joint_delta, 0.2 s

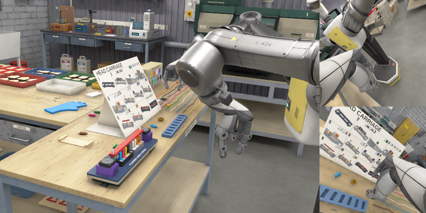R joints 93 92 -103 136 52 -66 96, 566 -362 166, 0 0 -100, 94 -34 0, 27, tips 14 21 134, 16 81 135, 7 47 80, -11 44 71. L joints 77 102 -64 125 146 -96 -99, 363 384 219, 0 0 -100, 79 61 0, 17, tips 15 -27 134, 16 -74 135, 7 -47 80, -11 -43 71. Torso joints 689. Base. Camera 460 1105 551, 11 -94 -31, -99 -13 5

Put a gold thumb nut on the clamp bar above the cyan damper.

R459404490459468410682499t500500500i500499500r500500501 L500500500500501500500500t500499499i500500500m500499500r500500500 B500500500
